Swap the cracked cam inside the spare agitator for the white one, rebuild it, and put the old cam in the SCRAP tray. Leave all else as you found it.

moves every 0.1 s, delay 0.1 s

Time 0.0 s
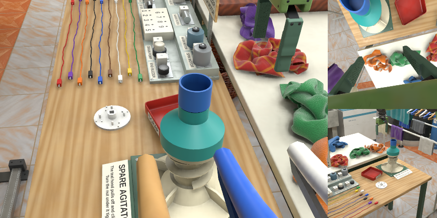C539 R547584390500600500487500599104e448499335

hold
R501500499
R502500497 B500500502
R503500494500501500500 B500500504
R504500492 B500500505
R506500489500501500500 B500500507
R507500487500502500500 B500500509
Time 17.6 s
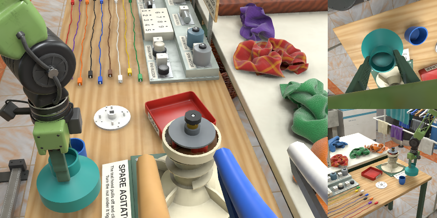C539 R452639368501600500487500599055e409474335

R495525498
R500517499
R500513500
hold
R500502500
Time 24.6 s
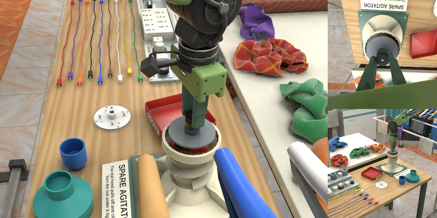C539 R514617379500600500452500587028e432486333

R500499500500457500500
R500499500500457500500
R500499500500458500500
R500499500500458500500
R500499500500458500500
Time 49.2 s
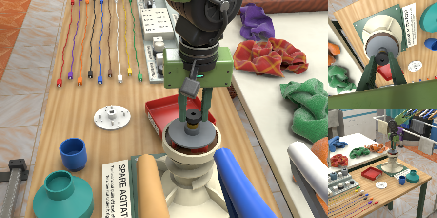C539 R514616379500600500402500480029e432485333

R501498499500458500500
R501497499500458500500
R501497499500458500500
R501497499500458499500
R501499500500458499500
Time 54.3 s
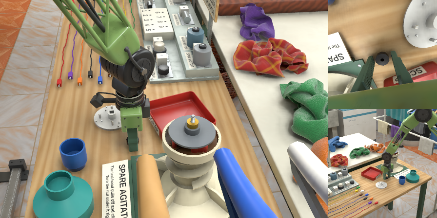C539 R481669416500600500488500599042e435509372

R500492500
R501482499
R503469496500498500500
R507459492500497500497
R513453486500496500500
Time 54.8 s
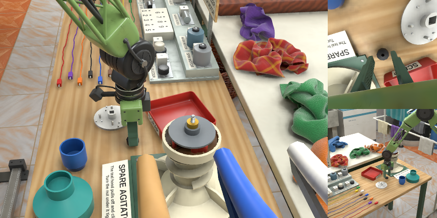C539 R482662416500600500486500599042e432505369

R517451481500495500500
R519451479500494501500
R519450478500493500500
R520451478499493500500
R520451477499493500497
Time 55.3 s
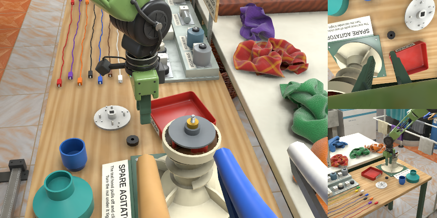C539 R490636406500600501477499597039e427491354

R522454476500493500500
R525458472500492500500
R529464467500490500500
R532472464500489500495
R532484464500490500500
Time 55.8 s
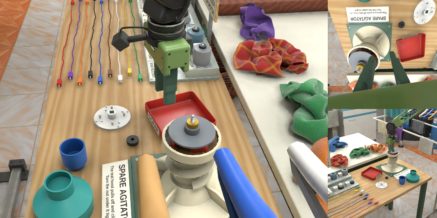C539 R503612392500600500462500593036e424483339

R529495468499490500500
R519507480
R507515492
R501513499
hold
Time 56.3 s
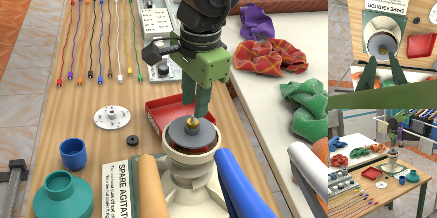C539 R514611378500600500451500587031e430484332

hold
hold
R499509500500499500500
R499516500
R500518501
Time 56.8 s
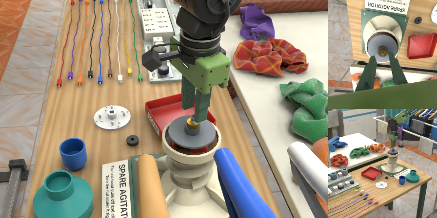C539 R514613378500600500450500587031e431485333

R500514501
R500508500
hold
hold
R500501500500500500486
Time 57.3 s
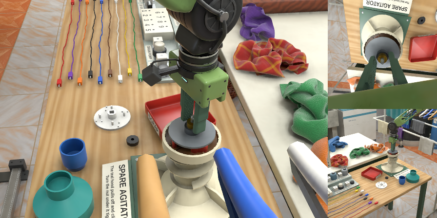C539 R514619378500600500450500587031e433487334

R500501500
hold
hold
hold
hold
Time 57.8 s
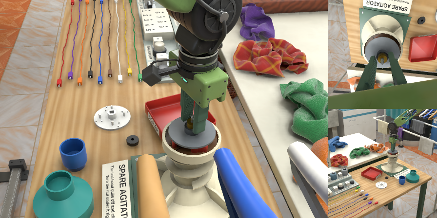C539 R514620379500600500450500587021e433487334

hold
hold
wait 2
R500489500
R498479501
R492472505
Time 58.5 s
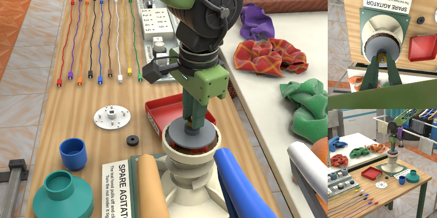C539 R514617379500600500450500587020e433486334

R484476512
R470494522
R462518528
R460534531
R462537529
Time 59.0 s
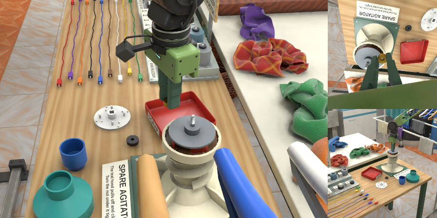C539 R499617390500600500450500587020e423483339

R465542526
R467546525
R468546524
R468546524
R467545524
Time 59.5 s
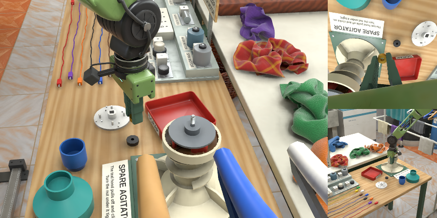C539 R481641404500600500450500587020e424490355

R468545523
R472545521
R477543517
R486535510
R495526504
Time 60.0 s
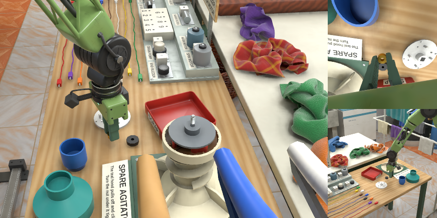C539 R468662413500600499450500587020e425499369

R500519500
R500514500
R500507500
hold
R500500500
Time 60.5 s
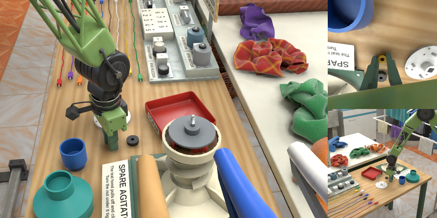C539 R468670414500600500450500587020e429505374

hold
R500500500500500500511
hold
hold
hold
R500498500
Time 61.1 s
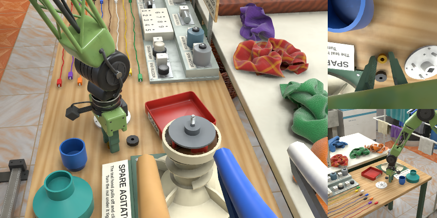C539 R468670414500600500450500587031e429505374

R500490500
R501479499
R507466495
R514458489
R522454483
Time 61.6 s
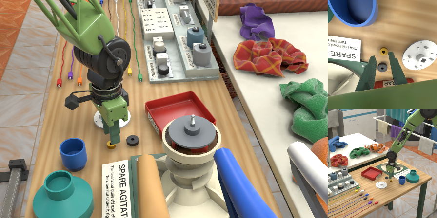C539 R470659412500600500450500587031e426500369

R527453480500500500503
R529452479
R529452478
R530452478
R530453478
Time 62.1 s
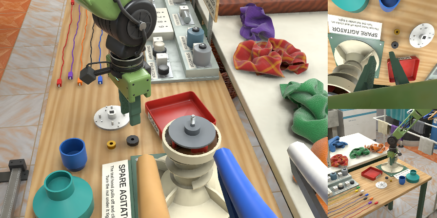C539 R484634401500600500450500587034e423488352

R531455477
R534458475
R538463472500500500503
R540469470500500500505
R540481470
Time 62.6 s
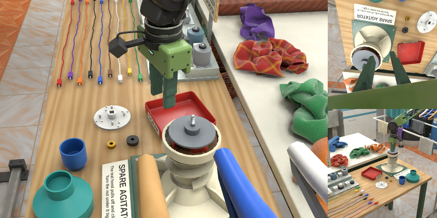C539 R502611388500600500450500587039e422481337

R535493474
R522507484
R508515494
R501513500
hold
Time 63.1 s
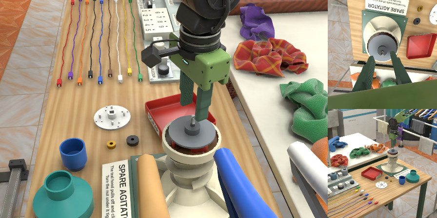C539 R514612379500600500450500587039e430484332

hold
hold
R500507500
R500514500
R500520500
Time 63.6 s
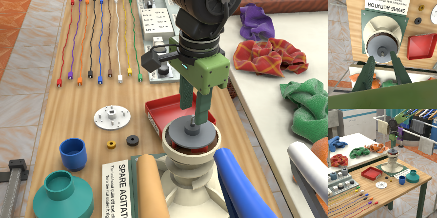C539 R514614378500600500450500587039e431484332

R500519500
R500516500
R500513500
R500507500
hold
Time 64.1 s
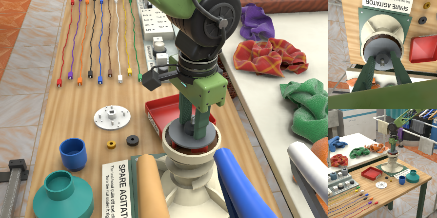C539 R514623378500600500450500587039e435488335

hold
R500499500500500500485
hold
hold
hold
hold
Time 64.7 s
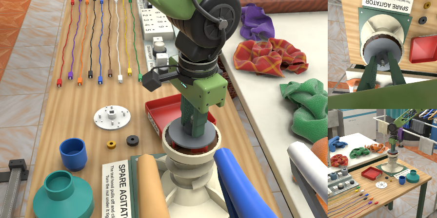C539 R514622378500600500450500587027e434488335

hold
R500490500
R500477500
R499464500
R497461502
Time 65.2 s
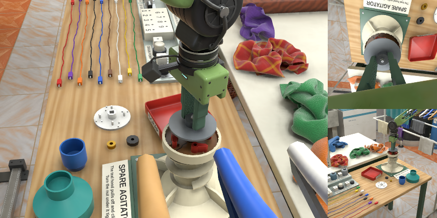C539 R514614378500600500450500587027e431485333

R481473512
R464492522
R455512528
R454524528
R455532528
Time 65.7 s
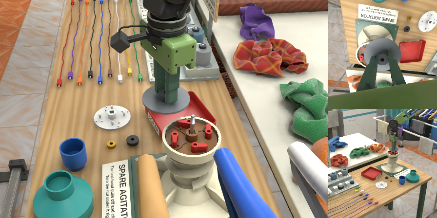C539 R497612389500600500450500587027e420480337

R455533528
R456533527
R456534527
R456534527
R456533527
